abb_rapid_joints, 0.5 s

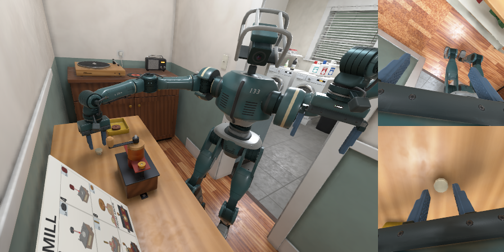R joints 87 40 -92 44 -89 87 -76, 596 -415 53, -1 0 -100, 98 -18 -1, 43. L joints -11 127 34 108 131 -95 35, 357 312 316, 0 0 -100, 0 -100 0, 110. Torso joints 371. Base. Camera 912 220 529, -76 -45 -47, -56 82 13
T_ROB_R: MoveAbsJ [87.0,40.4,-91.6,44.4,-89.3,86.7,-75.6], vmax, fine, tool0;
T_ROB_R: g_MoveTo 43.0;
T_ROB_L: MoveAbsJ [-10.9,127.2,34.1,108.0,130.8,-94.8,34.8], vmax, fine, tool0;
T_ROB_L: g_MoveTo 110.0;
Set_torso [371.3];
Set_base [0.0,0.0,0.0];

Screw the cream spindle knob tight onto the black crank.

T_ROB_R: MoveAbsJ [83.9,40.1,-91.7,43.8,-89.6,83.3,-75.7], vmax, fine, tool0;
T_ROB_R: g_MoveTo 3.0;
Set_base [-0.1,-0.1,0.0];
